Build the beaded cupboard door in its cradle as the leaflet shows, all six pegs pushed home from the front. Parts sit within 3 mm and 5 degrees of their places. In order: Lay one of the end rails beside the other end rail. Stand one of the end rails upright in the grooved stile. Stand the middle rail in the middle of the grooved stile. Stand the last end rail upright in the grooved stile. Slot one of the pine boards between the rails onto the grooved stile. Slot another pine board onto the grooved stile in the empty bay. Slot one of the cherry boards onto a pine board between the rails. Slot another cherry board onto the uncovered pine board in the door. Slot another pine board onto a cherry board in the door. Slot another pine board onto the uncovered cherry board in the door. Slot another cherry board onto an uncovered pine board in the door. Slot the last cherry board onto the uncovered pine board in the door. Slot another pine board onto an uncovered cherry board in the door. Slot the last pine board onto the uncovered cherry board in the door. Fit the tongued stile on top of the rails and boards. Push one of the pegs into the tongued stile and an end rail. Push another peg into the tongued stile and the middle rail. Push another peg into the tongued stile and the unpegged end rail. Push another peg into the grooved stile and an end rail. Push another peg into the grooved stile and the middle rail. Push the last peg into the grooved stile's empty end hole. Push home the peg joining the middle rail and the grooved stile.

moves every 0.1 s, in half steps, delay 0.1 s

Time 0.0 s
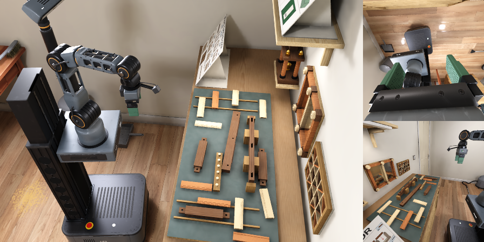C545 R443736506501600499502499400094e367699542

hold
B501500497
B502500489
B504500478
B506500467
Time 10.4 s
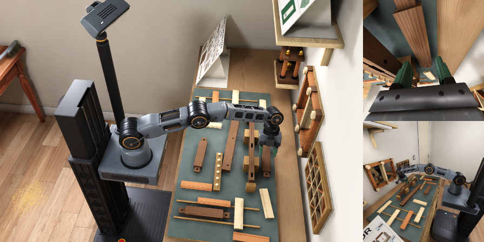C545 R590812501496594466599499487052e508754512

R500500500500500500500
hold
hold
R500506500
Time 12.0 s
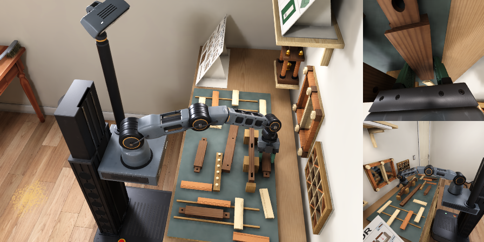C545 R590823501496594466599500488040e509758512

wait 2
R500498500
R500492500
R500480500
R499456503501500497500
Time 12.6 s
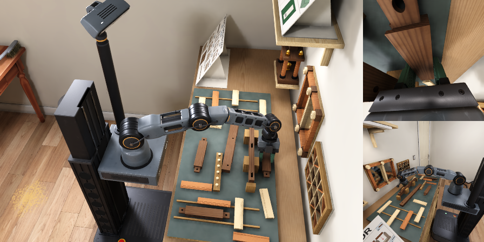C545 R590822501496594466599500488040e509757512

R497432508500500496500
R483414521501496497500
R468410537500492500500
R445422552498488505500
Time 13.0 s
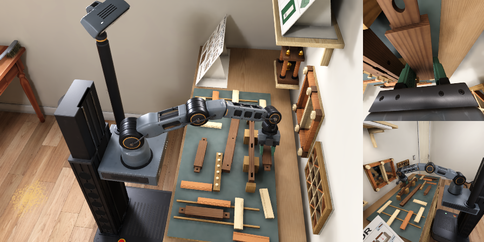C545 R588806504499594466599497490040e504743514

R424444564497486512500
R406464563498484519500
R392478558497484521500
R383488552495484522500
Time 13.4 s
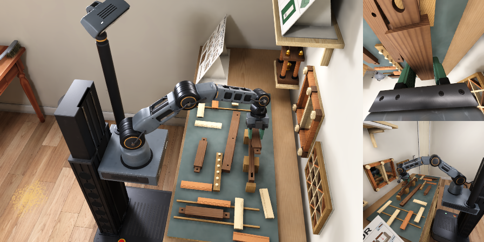C545 R573796516495593464600505500040e494729518

R380496544495484522500
R376502533494486520500
R377504524495488518500
R384510516494494507500
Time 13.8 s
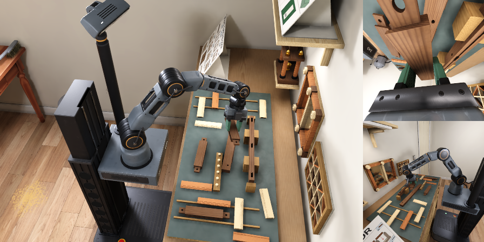C545 R547794526486590459597520511040e480716522

R395516506496500495500
R405522500502506486500
R410530495505512478500
R414540489508518474500
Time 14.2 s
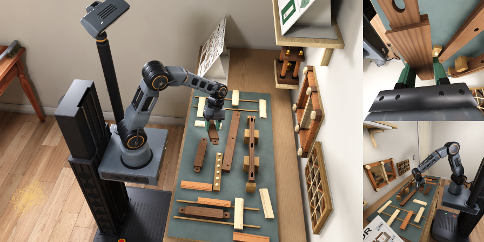C545 R521799528491590458598515511040e460705519

R416550484511522475500
R417560478510524482500
R422566474508524490500
R442556478505518496500
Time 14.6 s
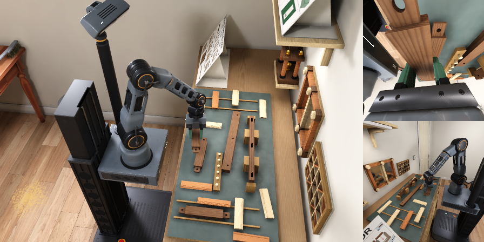C545 R502811524499594465600499495040e451701515

R464538484501510502500
R482518490500504504500
R494504496499502503500
R500498500
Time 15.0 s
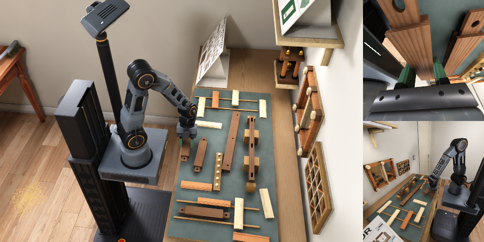C545 R495818521496594467599499488040e453702516

hold
hold
hold
R502506499
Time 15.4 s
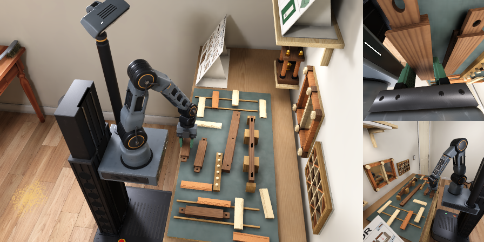C545 R495818521496594466599500488040e453702516

R502514499
R500520500
R500522500
R500516500
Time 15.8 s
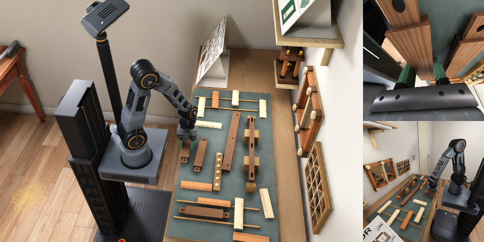C545 R495821521496594466599500488040e455703517

R500510500500500500510
R500504500500500500508
hold
hold
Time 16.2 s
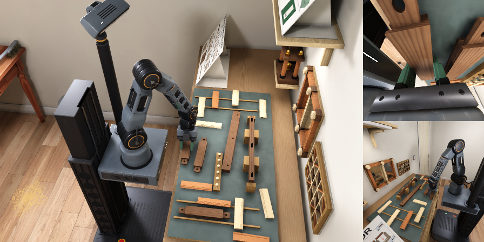C545 R495823521496594466599500488040e458704518

hold
hold
hold
R500492500
R499482498
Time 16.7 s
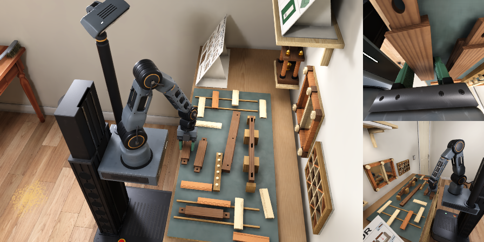C545 R495823521496594466599500488048e457703518

R504466494499500498500
R511452486498500496504
R526448461495504494500
R541454437489508496500
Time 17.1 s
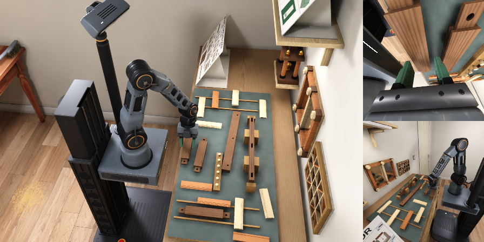C545 R498813517498593464599496486050e450701513

R553474419483508501500
R555492413478508506500
R540506433482506508500
R523512459488504508500
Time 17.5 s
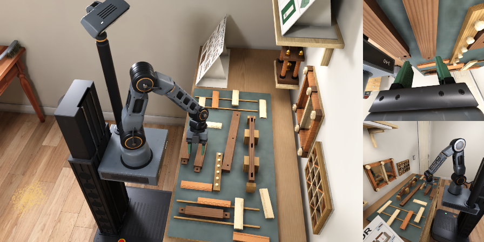C545 R508810501494589454598497481052e454702512

R510508482
R504504494498500501500
hold
R500500500
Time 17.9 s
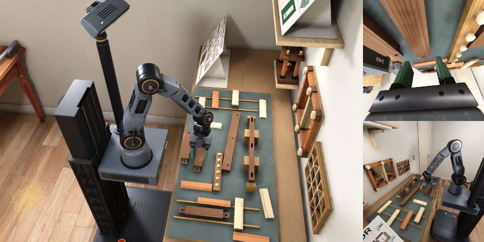C545 R510811497491587451598499480052e460704512

hold
R498508501
R500518500
R500530500
R498536501
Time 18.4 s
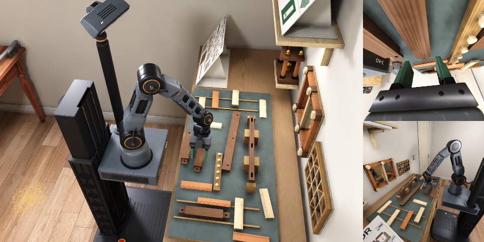C545 R510814498491587451598499480052e463705512

R499536503
R501530502
R500520500
R500512500500500500479
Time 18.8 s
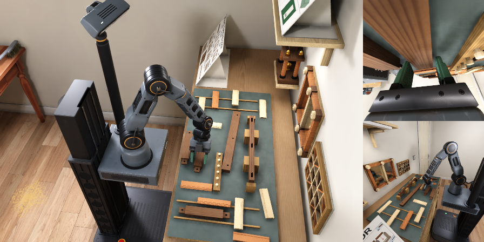C545 R509822498491587451598500480052e469707513

R500506500
hold
hold
hold
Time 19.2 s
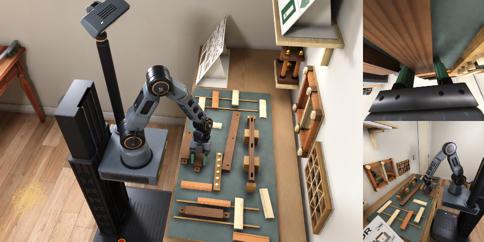C545 R509823498490587451598500480040e469708514

hold
R500498500
R500492500
R500482500
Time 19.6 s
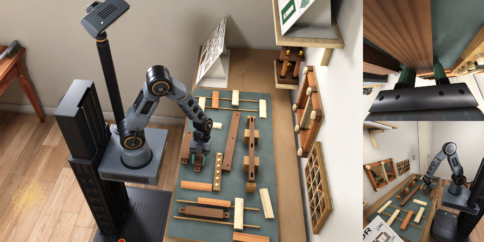C545 R510822498490587451598500480040e469708513

R504468498504504494500
R511454495508510483500
R527448487515522467500
R544448480523534450500
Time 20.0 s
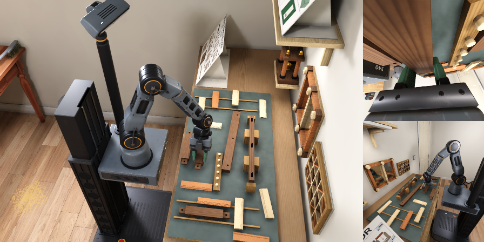C545 R513813497499590457595488471040e459703510

R558452473529544438500
R567456469534550434500
R577458462537552432500
R584458457537552432500
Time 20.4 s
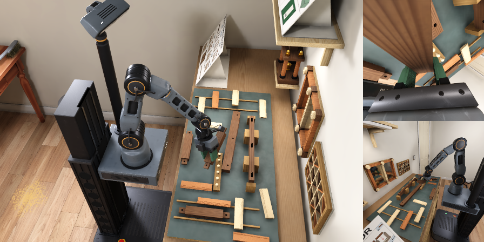C545 R527803490532591475563460434040e448700506

R589460455541550435500
R592462456543546436500
R593466453544544438500
R591470454546540442500
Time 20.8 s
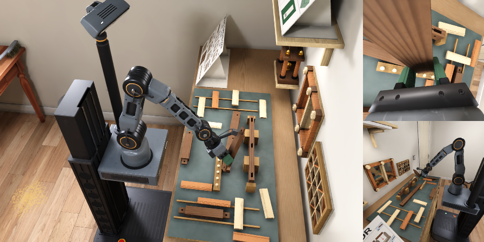C545 R547794479566574484514468407040e452701502

R592478456544532447500
R587488460540524453500
R566498472529516467500
R543504484518510481500
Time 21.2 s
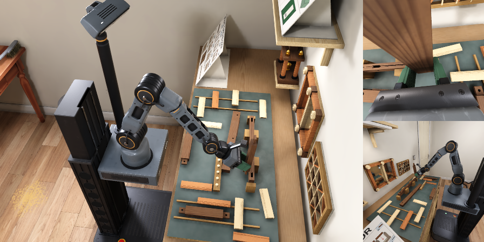C545 R565791471584552488489496401040e464706496

R522504494
hold
hold
hold
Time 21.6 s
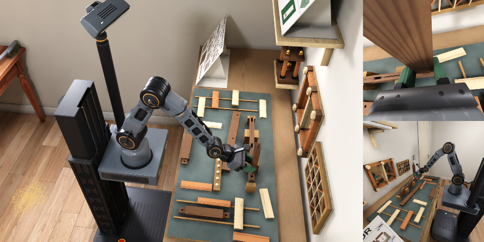C545 R567792470586550488487499401040e467707495

R500504500
R500508500502500499500
R500512500
R500514500
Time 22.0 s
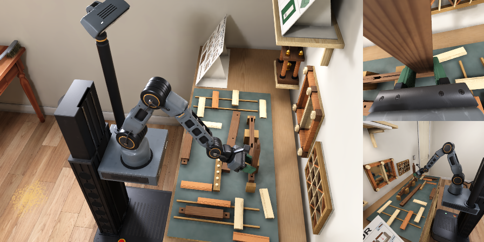C545 R567793470586550489487500401040e468708495

R500514500
R498512501
R498510501
R500508500
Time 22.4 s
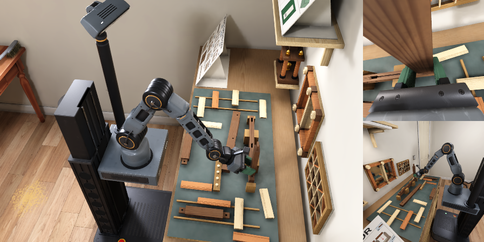C545 R567796470586549489487500401040e470709494

hold
hold
hold
R500504500499500498500
R500510500
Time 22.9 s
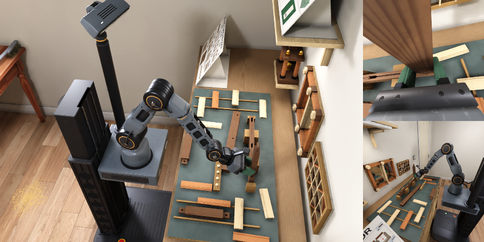C545 R567797470586549489487500401040e471709494

R500518500
R499522498
R499520498
R500512500500500500513
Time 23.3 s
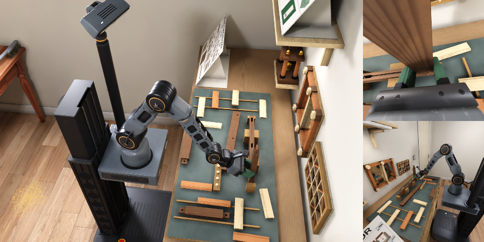C545 R567801470587549489487500401040e473711493

hold
hold
hold
hold
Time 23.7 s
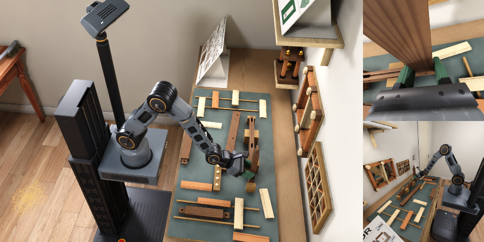C545 R567802470587549489487500401049e474711493

R500500500
hold
R496498500
R487492501
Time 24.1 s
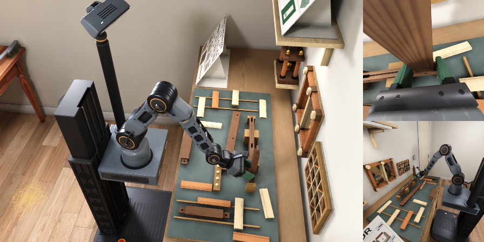C545 R567802470586549489487500401053e473711493

R474484501501502502500
R461478500505506502500
R447478489519522502500
R440482475535540504500
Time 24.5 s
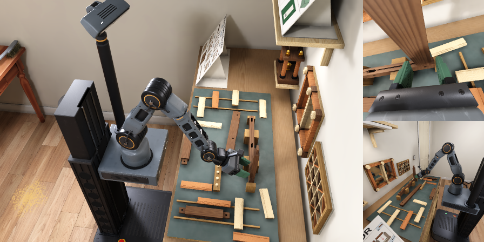C545 R559798469585551485479506402053e466707495

R442492461552558503500
R449500451564572501500
R456506448569576501500
R461508448568576500500
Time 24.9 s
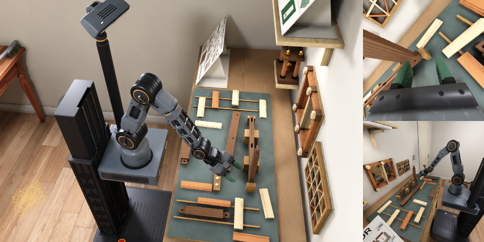C545 R547797459573562471437544436053e458703496

R463508449566578496500
R464510450567578491500
R467510451566578490500
R467512451566578490500
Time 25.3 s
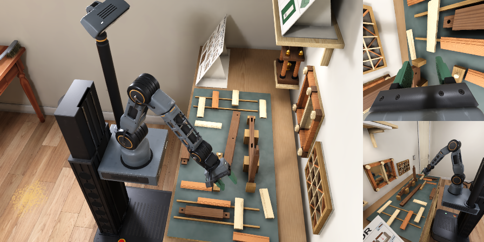C545 R539799448558575468423563510053e456703494

R468514453565578488500
R468516455564578486500
R471516456564576486500
R474518457564576486500
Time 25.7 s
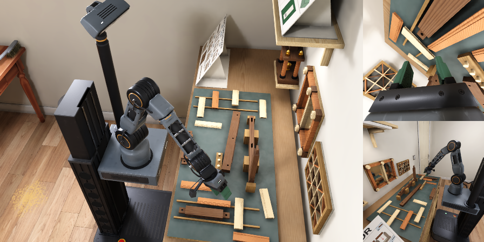C545 R532802438549584477457546577053e457704489

R475522461564574486500
R479526464560568488500
R485526472547550492500
R490524483531532495500
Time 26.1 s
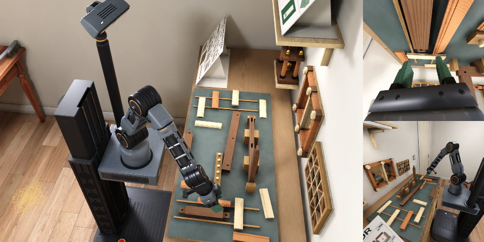C545 R527808430549587491506507600053e459708480

R495514494514516498500
hold
hold
R500508500
